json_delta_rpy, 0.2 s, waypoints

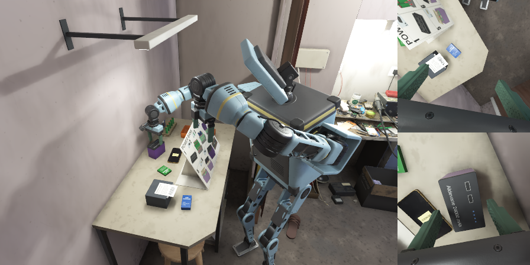R 481 -569 106, 0 1 -100, 48 -87 -1, 74. L 429 -56 447, 0 0 -100, 0 100 0, 110. Base. Camera 833 641 973, -40 -73 -55, -87 49 -1

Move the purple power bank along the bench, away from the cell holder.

{"right": {"position": {"x": 0.6, "y": -0.8, "z": -32.8}, "rotation": {"roll": -0.5, "pitch": -0.4, "yaw": -0.1}}, "left": {"position": {"x": 0.4, "y": -0.1, "z": -0.5}, "rotation": {"roll": 0.1, "pitch": 0.0, "yaw": 0.0}}, "base": {"forward": -0.1, "left": -0.1, "turn_left": 0.0}}
